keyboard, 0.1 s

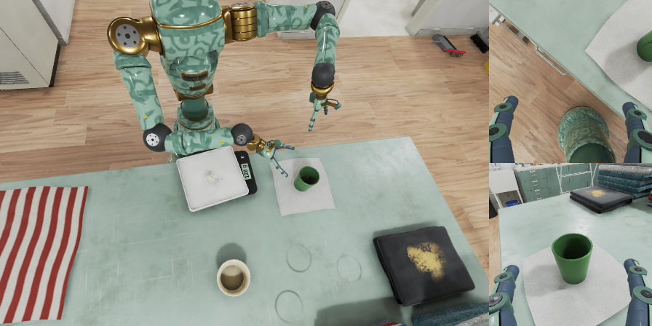R 213 654 335, 90 35 -27, -29 0 -96, 83, tips 0 -49 96, 0 50 97. L 330 649 495, 26 94 -23, -67 0 -74, 83, tips 0 50 96, 0 -49 97. Camera 782, 10 89 44, 99 -11 0

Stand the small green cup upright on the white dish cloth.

esc
